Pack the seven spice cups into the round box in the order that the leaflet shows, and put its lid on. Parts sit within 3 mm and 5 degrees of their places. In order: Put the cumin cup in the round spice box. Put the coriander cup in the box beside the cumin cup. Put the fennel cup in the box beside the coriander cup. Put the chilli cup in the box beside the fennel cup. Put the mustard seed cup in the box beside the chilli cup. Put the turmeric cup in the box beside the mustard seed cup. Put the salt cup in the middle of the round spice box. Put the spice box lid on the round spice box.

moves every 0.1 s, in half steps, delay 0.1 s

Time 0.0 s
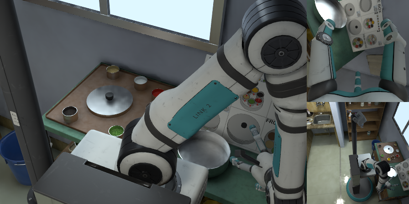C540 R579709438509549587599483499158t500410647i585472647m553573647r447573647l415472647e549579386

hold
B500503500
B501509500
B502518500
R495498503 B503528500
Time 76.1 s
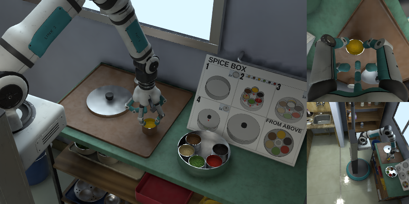C540 R493755528500600500422500562056t500453647i533489646m516522608r480528647l474492608e457603494

hold
hold
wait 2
R501500497500498500500
hold
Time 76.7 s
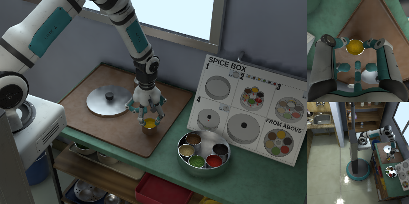C540 R493755528500600500422500562056t500453647i533489646m516522608r480528647l474492608e457603494

hold
hold
R501510497
R501522497
R501528497
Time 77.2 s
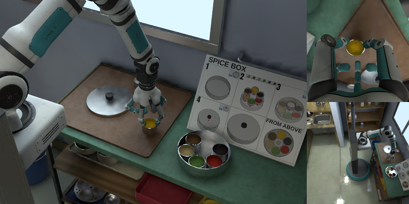C540 R493756528500600500421500562056t500453647i533489646m516522608r480528647l474492608e457604494

R501526497
R502518499
R499512498
hold
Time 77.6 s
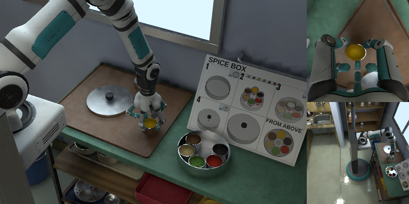C540 R493762528500600500421500562056t500453647i533489646m516522608r480528647l474492608e459608496

hold
hold
Rt500506500i496501500r504495500
hold
hold
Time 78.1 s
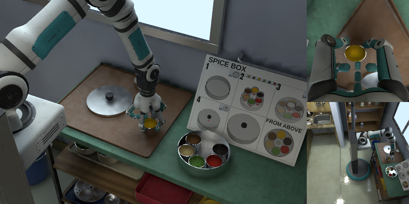C540 R493762528500600500421500562055t500454647i532489646m516522608r480527647l474492608e460609496

Rt500503500i497502500r504495499
Rt500504500i495503499r505493498
Rt500505499i494503499r507491497
Rt500506499i492504498r507490496
Rt500507498i491504497r508489495
Rt500508498i491504496r508488494
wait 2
R499490498
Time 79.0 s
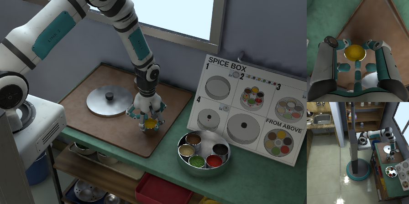C540 R493762528500600500421500562050t500459647i530491647m516522608r482525648l474492608e460609496

R499480498
R499464498
R499452498
R500450500
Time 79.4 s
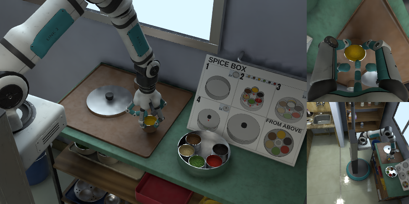C540 R493757528500600500421500562050t500459647i529491647m516522608r482525648l474492608e458605495

R499458498
R499474498
hold
hold
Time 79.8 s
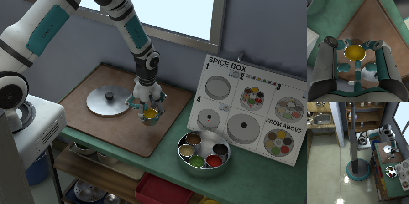C540 R493750528500600500421500562050t500459647i529491647m516522608r482525648l474492608e455599492

hold
R516490492500496500500
R535482484500490500500
R560484475500484500500
R577488469500480500500
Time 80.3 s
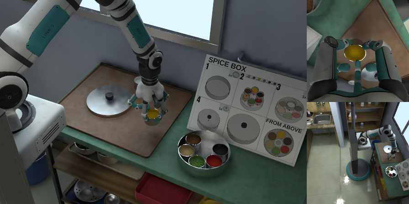C540 R497748527500600500419500559050t500459647i529491647m516522608r482525648l474492608e456599491

R589492464502478499500
R592496461500476500500
R592498461500476500500
R593498463499476498500
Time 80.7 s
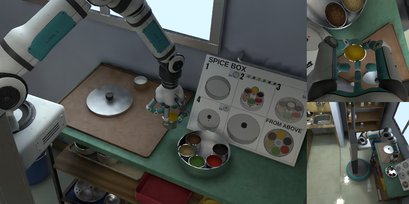C540 R516747520499600500411499545050t500459647i529491647m516522608r482525648l474492608e464603485

R593498463501476497500
R590500463501476497500
R584502464500478500500
R573504469500482500500
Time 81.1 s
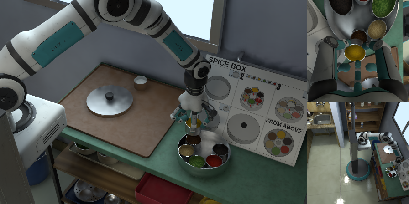C540 R536747512500600500404500527050t500459647i529491647m516522608r482525648l474492608e473611479

R552506478499488498500
R532508486501494497500
R514504493501498497500
hold
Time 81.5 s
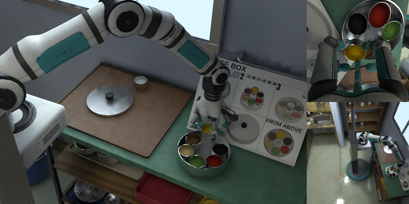C540 R549749507499600500402499518050t500459647i529491647m516522608r482525648l474492608e479619476

hold
R497498499
R497498499
hold
hold
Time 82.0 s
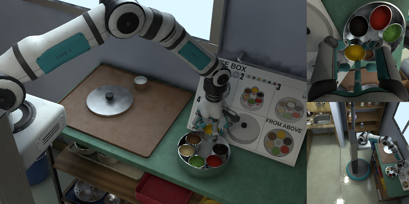C540 R550749507500600500402500518050t500459647i529491647m516522608r482525648l474492608e479619476

hold
hold
R496496501
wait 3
R497504499
R497512499
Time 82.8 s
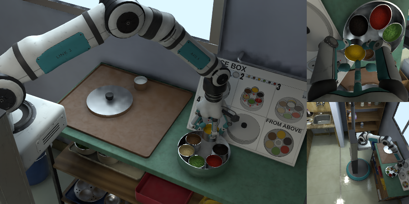C540 R549749507500600500402500518050t500459647i529491647m516522608r482525648l474492608e479619476

R498512501
R499506503
R499504503
R498504501
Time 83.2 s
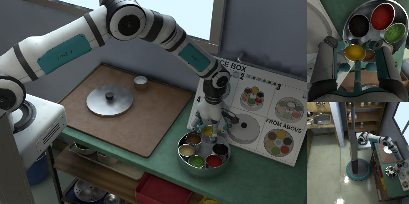C540 R550752507500600500402500518050t500459647i529491647m516522608r482525648l474492608e479621477

R497502499
hold
hold
R498514497
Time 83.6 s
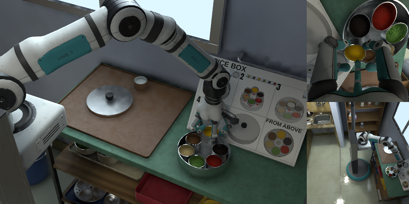C540 R550753507500600500402500518050t500459647i529491647m516522608r482525648l474492608e480622477

R498532497
R497536499
R498530501
R497522499
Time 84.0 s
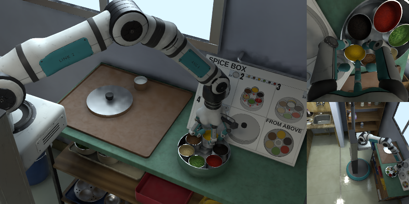C540 R550758507500600500402500518050t500459647i529491647m516522608r482525648l474492608e481626477

R497512499
hold
R497498499
hold
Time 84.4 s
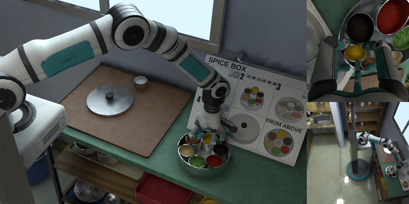C540 R550762507500600500402500518050t500459647i529491647m516522608r482525648l474492608e482629478

hold
Rt500500499i500499500r501499500
hold
Ri499500500
Rt500501500
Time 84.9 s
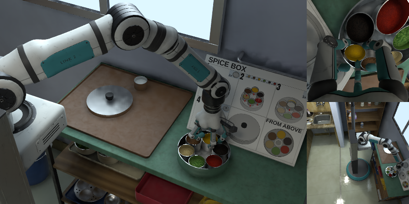C540 R550762507500600500402500518052t500458646i531490647m516522608r481526648l474492608e482629478

hold
Ri499501500r501499499
Rt500499500i501500500r499501500
hold
hold
Rt500499500
Rt500499500i501499500
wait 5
R497478499500498500500r496504498
R494456502r495505498
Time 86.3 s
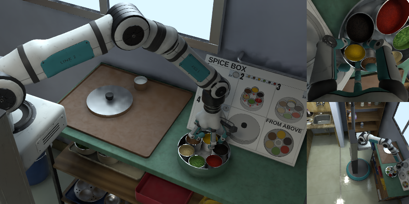C540 R549762507500600500402500517054t500456647i532489648m516522608r481527648l474492608e482629478

R477444515500494500500i501500500r498503498
R454444532500486500500i502500499r501500500
R437456550500482500500
R425474561500482500500r502498501
